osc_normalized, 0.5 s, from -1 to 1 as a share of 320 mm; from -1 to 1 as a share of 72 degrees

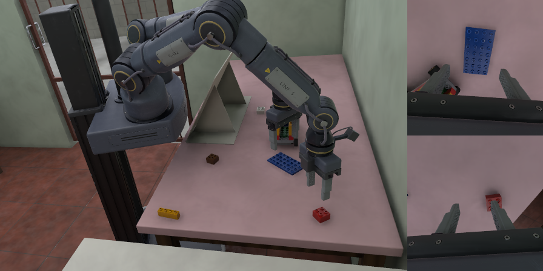R 497 -465 805, 0 0 -100, 24 -97 0, 53. L 474 -240 828, -1 1 -100, -86 -51 0, 86. Base. Camera 213 -1149 1417, 1 87 -50, 99 -9 -14

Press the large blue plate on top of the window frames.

[-0.011, -0.111, -0.055, -0.001, -0.003, 0.039, 0.03, 0.004, -0.027, -0.122, -0.004, 0.002, -0.018, -0.56, 0.000, 0.000, 0.000]
